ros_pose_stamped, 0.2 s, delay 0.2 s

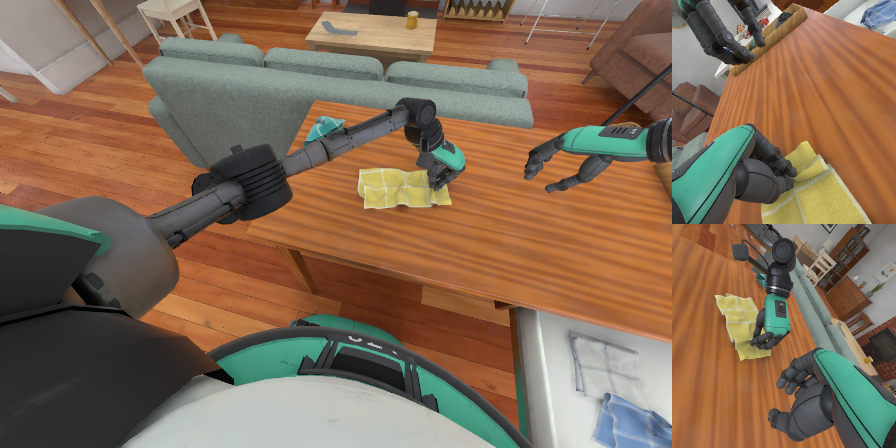R 509 -292 916, 4 4 -100, 59 80 6, 27, tips 15 26 125, 21 68 125, 4 67 125, -12 68 122, -27 70 109. L 548 -125 803, 0 -2 -100, -17 99 -2, 0, tips 12 -39 125, 22 -47 124, 4 -50 126, -13 -47 122, -28 -49 109. Base. Head 15 54. Camera 123 19 1276, 46 15 -87, 26 -97 -3
right_pose: {position: {x: 0.5091, y: -0.2916, z: 0.9156}, orientation: {x: 0.314, y: 0.949, z: 0.027, w: 0.010}}
right_gripper: {position: 0.0265}
right_thumb: {thumb_x: 0.0151, thumb_y: 0.0260, thumb_z: 0.1246}
right_index: {index_x: 0.0211, index_y: 0.0675, index_z: 0.1252}
right_middle: {middle_x: 0.0039, middle_y: 0.0674, middle_z: 0.1249}
right_ring: {ring_x: -0.0122, ring_y: 0.0676, ring_z: 0.1218}
right_little: {little_x: -0.0273, little_y: 0.0702, little_z: 0.1089}
left_pose: {position: {x: 0.5478, y: -0.1252, z: 0.8032}, orientation: {x: 0.085, y: -0.996, z: 0.011, w: 0.002}}
left_gripper: {position: 0.0000}
left_thumb: {thumb_x: 0.0116, thumb_y: -0.0393, thumb_z: 0.1246}
left_index: {index_x: 0.0219, index_y: -0.0468, index_z: 0.1244}
left_middle: {middle_x: 0.0038, middle_y: -0.0497, middle_z: 0.1258}
left_ring: {ring_x: -0.0128, ring_y: -0.0471, ring_z: 0.1218}
left_little: {little_x: -0.0279, little_y: -0.0490, little_z: 0.1094}
base: {forward: 0.0000, left: 0.0000, turn_left: 0.000}
head: {pan: 0.263, tilt: 0.942}

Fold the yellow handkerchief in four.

right_pose: {position: {x: 0.5094, y: -0.2916, z: 0.9156}, orientation: {x: 0.314, y: 0.949, z: 0.027, w: 0.010}}
right_gripper: {position: 0.0267}
right_index: {index_x: 0.0211, index_y: 0.0674, index_z: 0.1252}
right_middle: {middle_x: 0.0038, middle_y: 0.0679, middle_z: 0.1248}
right_little: {little_x: -0.0273, little_y: 0.0703, little_z: 0.1089}
left_pose: {position: {x: 0.5493, y: -0.1347, z: 0.8052}, orientation: {x: 0.089, y: -0.996, z: 0.011, w: 0.002}}
left_gripper: {position: 0.0151}
left_thumb: {thumb_x: 0.0146, thumb_y: -0.0273, thumb_z: 0.1246}
left_index: {index_x: 0.0219, index_y: -0.0660, index_z: 0.1255}
left_middle: {middle_x: 0.0038, middle_y: -0.0661, middle_z: 0.1257}
left_ring: {ring_x: -0.0128, ring_y: -0.0698, ring_z: 0.1237}
left_little: {little_x: -0.0280, little_y: -0.0677, little_z: 0.1094}
base: {forward: 0.0002, left: 0.0000, turn_left: 0.000}
